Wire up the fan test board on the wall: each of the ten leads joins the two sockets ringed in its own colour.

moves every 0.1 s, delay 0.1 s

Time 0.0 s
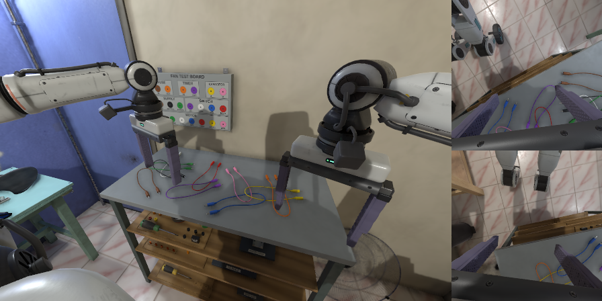C528 R544572310500600500420500561128e587517249 L452572352500600500420500560128e392515307 E538528

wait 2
L498502501500501500500
L495504504501502501500
L492507507502503502500
L489510509503505502500
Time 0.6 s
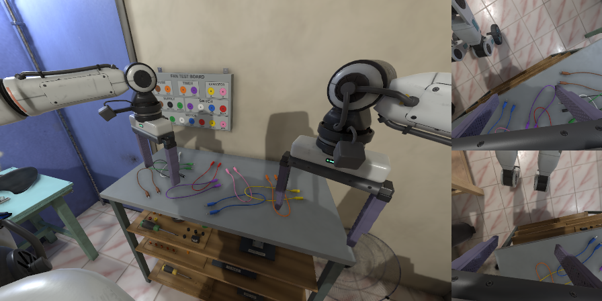C528 R544572310500600500420500561128e587517249 L450574353499600502422498563128e391517307 E538528

L487513511504507503500
L487516513505508504500e495520502
L488518514506510505500e495525503
L489520516506512505500e498527505
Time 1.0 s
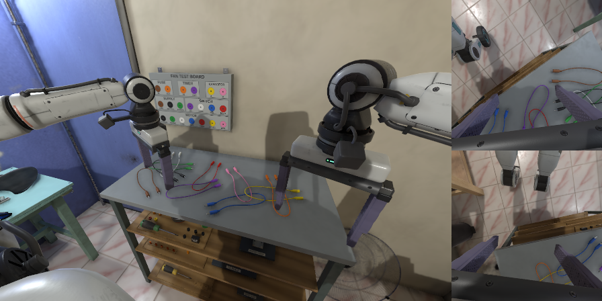C528 R544572310500600500420500561128e587517249 L444581359494599509431489572128e389526308 E538528

L491521518506514506500e499531506
L496521519507516508500e503532509
L502520521508518509500e507532511
L508518522509520510500e511532514
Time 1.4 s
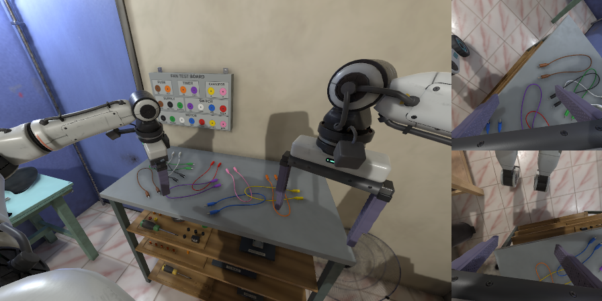C528 R544572310500600500420500561128e587517249 L442590367487597522452475584128e390540312 E538528

L516515524510522512500e517533516
L524510524511523514500e521529518
L530506522512523515500e525524519
L532501520512522515500e526518518
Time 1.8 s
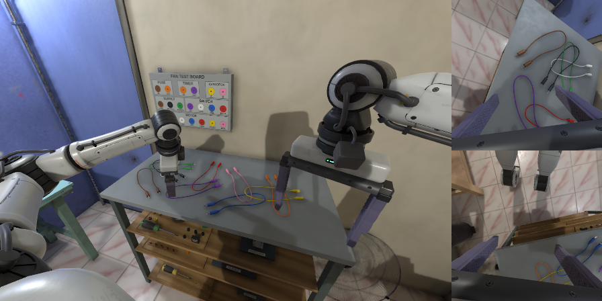C528 R544572310500600500420500561128e586517249 L452595378479588543490455589128e399553319 E538528

L532498516512520516500e526511517
L531496512512519516500e525506515
L530495509511517516500e524504514
L529494507511516516500e523501513
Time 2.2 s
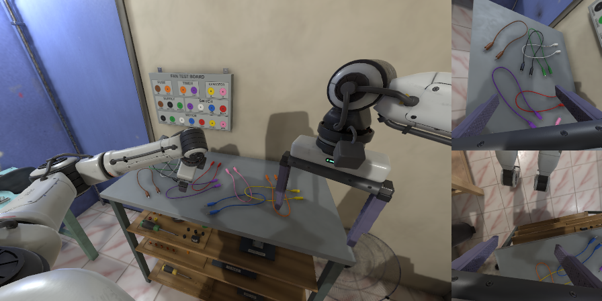C528 R544572310500600500420500561128e586517249 L466593383474573564528443577128e411557327 E538528

L529491505512516516500e520499511
L529489503512516516500e519496510
L528487501513515515500e520492510
L526487500513514515500e518491509
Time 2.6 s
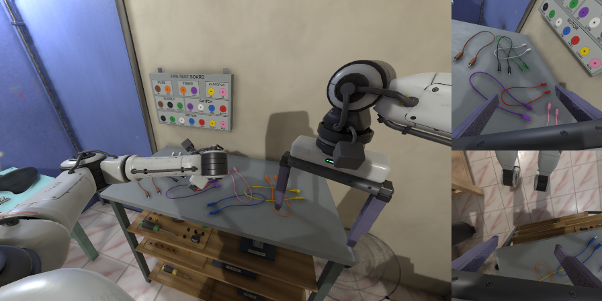C528 R544572310500600500420500561128e587517249 L479588385476552582559441555128e420555331 E538528

L523487499512513515500e517490508
L521488498512512514500e515489507
L518489497511511513500e513490505
L515490497510510513500e511490504
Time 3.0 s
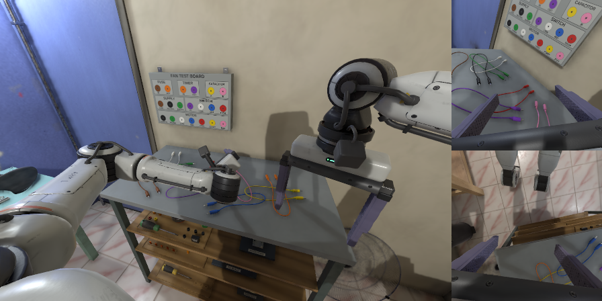C528 R544572310500600500420500561128e586516249 L488583384483531593580448532128e427550335 E538528

L512492496510509512500e509489504
L510493496509508511500e509490503
L509493497508507510500e508492502
L507493497508506509500e508491502
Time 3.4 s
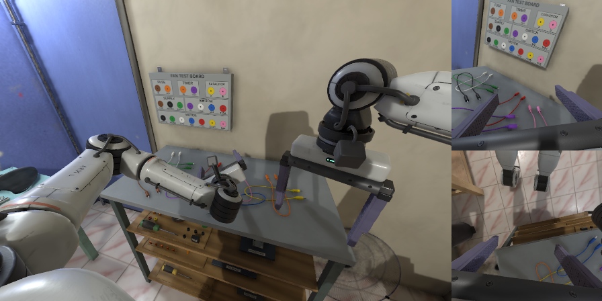C528 R544572310500600500420500561128e586517249 L493579383491515598591460514128e430546336 E538528

L506495497507505508500e507492502
L505495497506505507500e506493501
L503495497505504506500e504492501
L503496498504503505500e503494501
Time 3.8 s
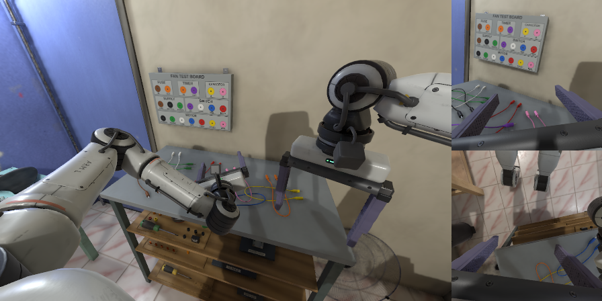C528 R544572310500600500420500561128e587517249 L496577381498505600595470504128e433542337 E538528

L503497499503502504500e501496501
L502499499502502503500
L500499499
hold
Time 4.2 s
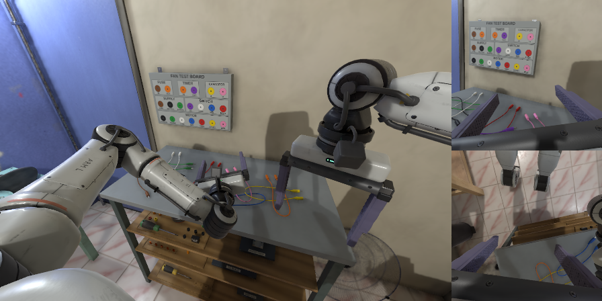C528 R544572310500600500420500561128e586517249 L496576381500501600597474500128e433541337 E538528

L500500500
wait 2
R502499498500502503460
R504497496499505508460
R508495493498508513460
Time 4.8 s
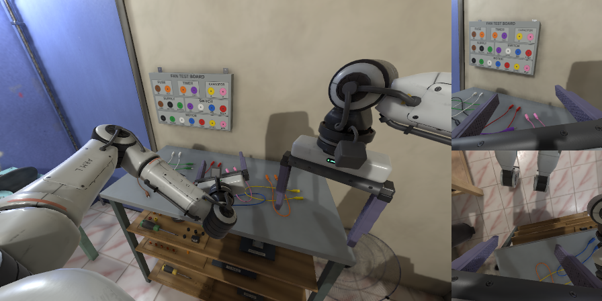C528 R545572309498600500421499562128e588517248 L496576381500501600597474500128e433541337 E538528

R511493490498512517500
R514491487497515522500
R516488485496517525460
R517487485495519525461
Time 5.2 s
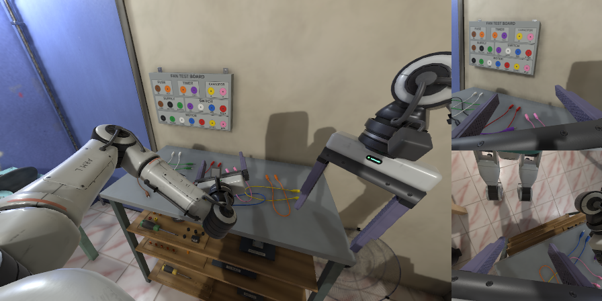C528 R549569305473596500436482574088e599523240 L496576381500501600597474500128e433541337 E538528

R518486485494519525500
R519485486494520525500
R520485486493520525500
R521485486493520524500
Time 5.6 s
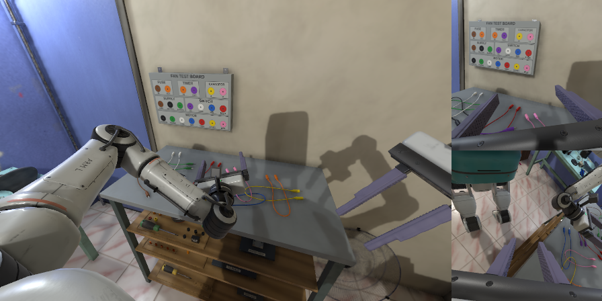C528 R557563299439579506471470591049e613533225 L496576381500501600597474500128e433541337 E538528

R523484487492520523500
R524484486492520523500
R525484486492520523500e511512456
R527484486491520523500 Le502498501
